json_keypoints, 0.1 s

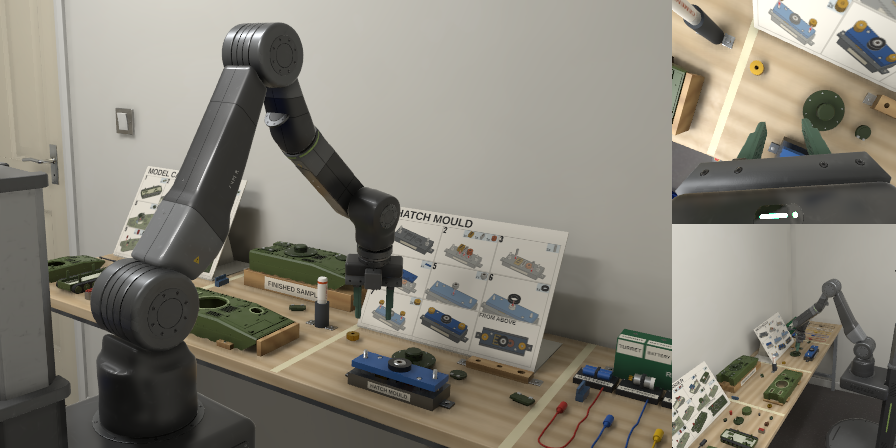R 571 -34 107, 17 11 -98, 57 -82 1, 50. Base. Camera -489 -840 593, 74 64 -22, 66 -75 2
{"arm": {"points": [550.7, -47.4, 224.3, 551.1, -5.3, 106.6, 591.0, -62.7, 107.0]}, "base": [0.0, 0.0, 0.000]}

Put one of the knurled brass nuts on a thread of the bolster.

{"arm": {"points": [585.8, 0.5, 219.1, 575.9, 34.5, 99.9, 618.8, -14.3, 100.1]}, "base": [0.0, 0.2, 0.000]}
